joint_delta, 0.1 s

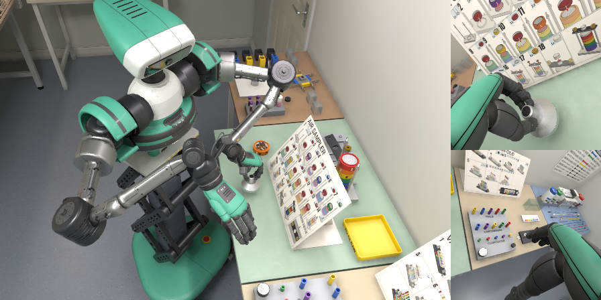R joints 82 57 -52 114 -112 97 -132, 475 -214 407, 0 0 -100, 100 0 0, 96, tips 15 -12 123, 21 106 124, 4 106 125, -13 107 122, -28 104 102. L joints 89 38 -123 132 52 -101 160, 304 167 87, -1 0 -100, -51 -86 0, 17, tips 16 -28 124, 23 -61 125, 6 -60 126, -10 -40 62, -21 -39 56. Torso joints 375. Base. Camera 751 -634 1188, -40 56 -72, 80 60 2

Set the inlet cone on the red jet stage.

R499501500501499499500500 L560540540547559472460485t500489497i499505498m500507497r500500497l500500498 T501 B500500500
